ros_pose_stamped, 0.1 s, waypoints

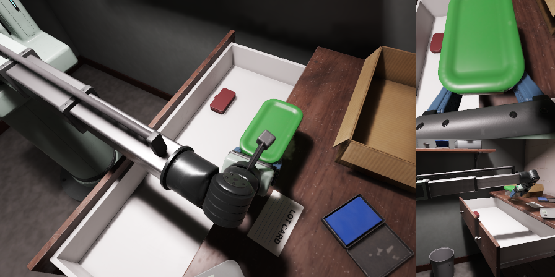R 985 182 225, -13 73 -67, 98 17 0, 77. Camera 1095 -81 757, -38 38 -84, 79 60 -9
pose: {position: {x: 0.9849, y: 0.1819, z: 0.2249}, orientation: {x: -0.587, y: -0.699, z: -0.261, w: 0.313}}
gripper: {position: 0.0767}

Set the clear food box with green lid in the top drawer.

pose: {position: {x: 0.8957, y: 0.0647, z: 0.2183}, orientation: {x: -0.588, y: -0.701, z: -0.260, w: 0.309}}
gripper: {position: 0.0670}
